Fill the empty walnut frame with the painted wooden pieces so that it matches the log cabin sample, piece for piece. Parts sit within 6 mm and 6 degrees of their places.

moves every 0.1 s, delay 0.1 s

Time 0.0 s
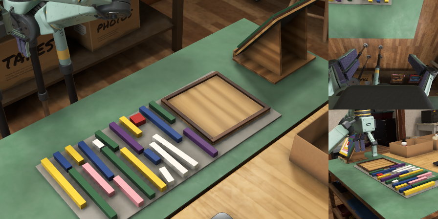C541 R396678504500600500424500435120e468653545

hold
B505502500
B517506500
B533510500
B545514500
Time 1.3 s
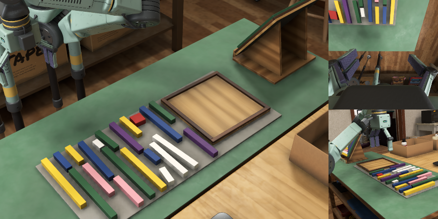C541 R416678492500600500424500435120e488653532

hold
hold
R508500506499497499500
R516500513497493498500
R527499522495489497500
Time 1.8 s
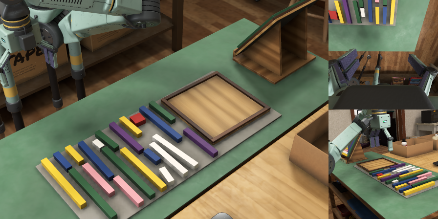C541 R417678492500600500425500434120e489653534

R534498528494486496500e518497554
R539498532494484495500e514493566
R542498535494483494500e511496570
R543498536494483493500e505496574
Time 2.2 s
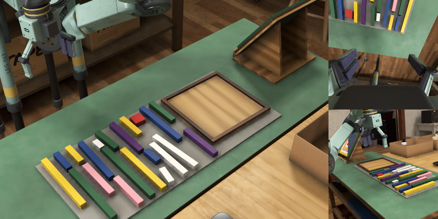C541 R431677503506599492439497421120e496653554

R542499534495483493500e496494577
R542498535496482493500e488494579
R542498535496482493500e481496577
R542498534496483492500e475497573
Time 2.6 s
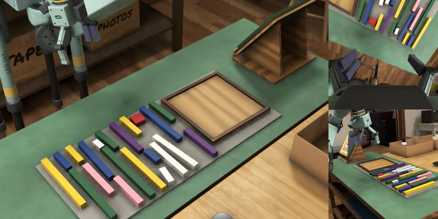C541 R448677517518597486460495409120e495652586

R541498534497483491500e472500567
R542498535497482491500e468503561
R542498536497482491500e466505555
R543498536498482491500e463504550
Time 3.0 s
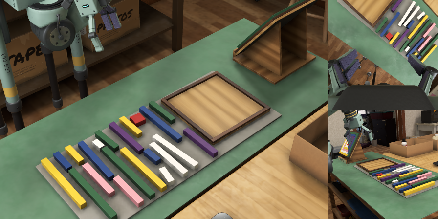C541 R466676531532594487483492402120e485652614

R541498534499482491500e463501542
R538498532499484492500e465501534
R532498527499487493500e474502523
R522499518500490494500
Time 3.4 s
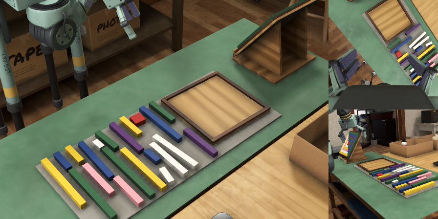C541 R483675546545589494506490401120e470654632

R515499511500493496500
R507500505
hold
R500500500
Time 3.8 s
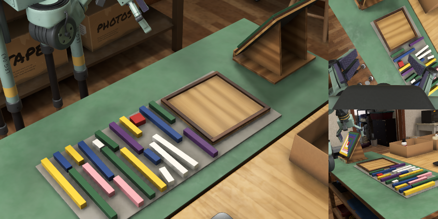C541 R489675551550586498516489402120e466655636

hold
hold
hold
R499507487501504502460
R497515473501509504460
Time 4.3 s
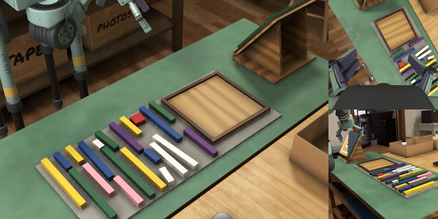C541 R489676550550587498514489402119e467655635

R495523460501513506460
R494526453501516508460
R494529448501518509460
R494529447502518508460
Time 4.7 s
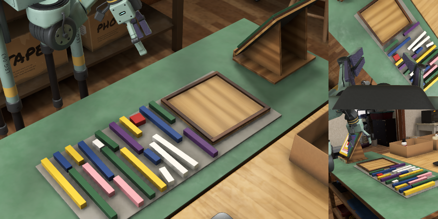C541 R487686532539591491494492400089e479654623

R493530447502518508460e531502458
R493529447503518508460e529502456
R493528449503518508460e527506454
R493528449503518508463e526510451
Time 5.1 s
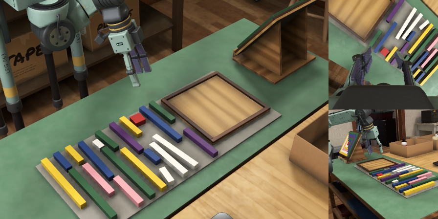C541 R485697513527595487473495404057e489654609

R494529449504517507500e524512449
R494529448504517507500e521513446
R494528449505517507500e517514445
R493529448505518507500e513516442
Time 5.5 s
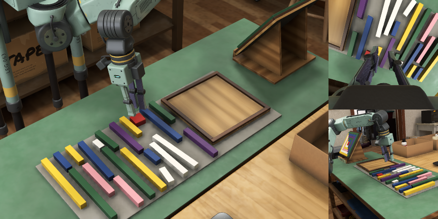C541 R482708492514598489451497413024e498658588

R494530448505518506500
R494528450505517505500
R495525455505515504500
R495521462505512503500
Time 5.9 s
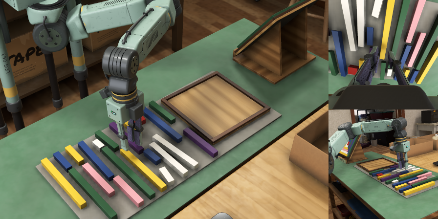C541 R479720471503600496431499427024e502666563

R497515473503509502500
R498510482502506501500
R500505492
hold
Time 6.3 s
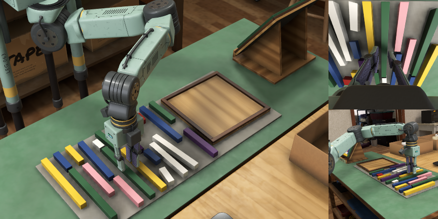C541 R478726461500600501424501436024e501671548

R500500500499500500500
hold
hold
R500503500
